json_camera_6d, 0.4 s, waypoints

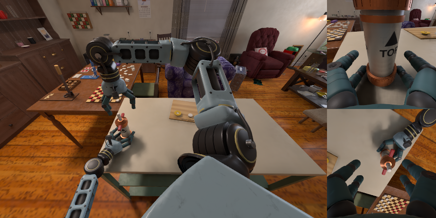R -184 -9 474, -1 73 68, -91 27 -31, 80, tips 19 -48 131, 19 48 131, -19 48 131, -19 -48 131. L -224 142 641, 31 -50 81, 95 21 -23, 88, tips 19 52 131, 19 -52 131, -19 -39 133, -19 39 133. Base. Head -53 42. Camera 572, 0 -74 -68
{"right": {"position": [-0.184, -0.009, 0.474], "rotation": [0.410, 0.622, -0.667, -0.912, 0.274, -0.305], "gripper": 0.080, "thumb": [0.019, -0.048, 0.131], "index": [0.019, 0.048, 0.131], "middle": [-0.019, 0.048, 0.131], "ring": [-0.019, -0.048, 0.131]}, "left": {"position": [-0.224, 0.142, 0.641], "rotation": [0.053, -0.837, -0.544, 0.950, 0.211, -0.232], "gripper": 0.088, "thumb": [0.019, 0.052, 0.131], "index": [0.019, -0.052, 0.131], "middle": [-0.019, -0.039, 0.133], "ring": [-0.019, 0.039, 0.133]}, "base": [0.000, 0.000, 0.000], "head": [-0.933, 0.741]}

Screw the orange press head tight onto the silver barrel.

{"right": {"position": [-0.181, -0.008, 0.472], "rotation": [0.408, 0.617, -0.673, -0.913, 0.275, -0.302], "gripper": 0.080, "thumb": [0.019, -0.048, 0.131], "index": [0.019, 0.048, 0.131], "middle": [-0.019, 0.048, 0.131], "ring": [-0.019, -0.048, 0.131]}, "left": {"position": [-0.225, 0.142, 0.641], "rotation": [0.053, -0.838, -0.544, 0.950, 0.210, -0.231], "gripper": 0.088, "thumb": [0.019, 0.052, 0.131], "index": [0.019, -0.052, 0.131], "middle": [-0.019, -0.052, 0.132], "ring": [-0.019, 0.052, 0.132]}, "base": [0.000, 0.000, 0.000], "head": [-0.933, 0.741]}
